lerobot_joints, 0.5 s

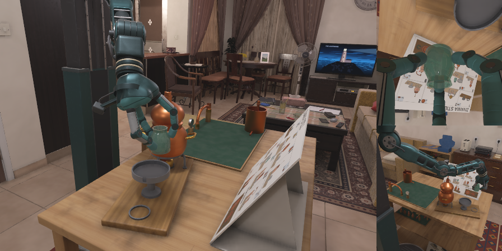R joints 47 53 49 -4 -69 -131, 552 -402 229, 37 22 -90, -8 97 21, 43, tips 0 -30 152, 26 15 153, -26 15 152. Torso joints 717. Base. Camera 859 -862 453, -42 84 -33, 89 46 4
{"j1.pos": 46.7, "j2.pos": 52.8, "j3.pos": 49.3, "j4.pos": -3.6, "j5.pos": -68.7, "j6.pos": -130.7, "grip.pos": 29, "thumb_x.pos": 0.0, "thumb_y.pos": -29.9, "thumb_z.pos": 152.3, "index_x.pos": 26.0, "index_y.pos": 15.0, "index_z.pos": 152.7, "middle_x.pos": -25.9, "middle_y.pos": 14.9, "middle_z.pos": 151.7, "t1.pos": 717.2, "forward.pos": 0.0, "left.pos": 0.0, "turn_left.pos": 0.0}

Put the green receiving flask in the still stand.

{"j1.pos": 52.1, "j2.pos": 52.7, "j3.pos": 53.7, "j4.pos": -0.5, "j5.pos": -72.7, "j6.pos": -136.4, "grip.pos": 19, "thumb_x.pos": 0.0, "thumb_y.pos": -21.6, "thumb_z.pos": 149.7, "index_x.pos": 15.9, "index_y.pos": 7.0, "index_z.pos": 148.7, "middle_x.pos": -16.4, "middle_y.pos": 9.3, "middle_z.pos": 148.1, "t1.pos": 717.2, "forward.pos": -0.2, "left.pos": 0.0, "turn_left.pos": 0.0}
